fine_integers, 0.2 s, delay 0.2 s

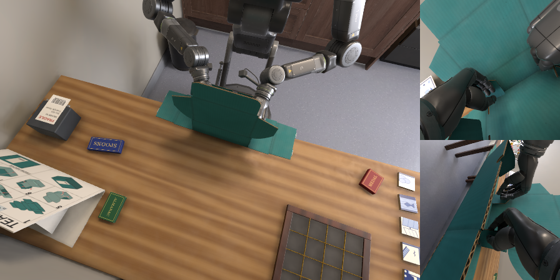R 444 -95 854, 67 -16 -72, 27 96 3, 0, tips 10 40 122, 17 53 124, 7 45 63, -10 43 56, -22 42 51. L 464 61 865, 51 -14 -85, -84 9 -53, 6, tips 15 -37 124, 21 -57 126, 4 -57 125, -12 -58 122, -28 -60 109. Base. Camera 852 40 1590, -40 -10 -91, -28 96 1
44394,-9481,85403,3416,23552,-919,0,954,4034,12224,1653,5330,12429,658,4500,6256,-996,4301,5589,-2172,4157,5109,46397,6109,86451,-18132,20769,-6634,571,1485,-3655,12409,2087,-5733,12560,417,-5719,12514,-1239,-5836,12205,-2786,-5958,10932,0,0,0

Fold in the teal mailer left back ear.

44278,-9622,84562,3350,23763,-1054,0,1937,7029,10723,2294,2450,10703,655,4481,6266,-1008,4328,5564,-2105,4071,5170,45744,6315,87388,-18214,21313,-6145,1136,1483,-3384,12514,2087,-5983,12561,418,-6208,12617,-1239,-5986,12205,-2786,-6208,10932,0,-2,0
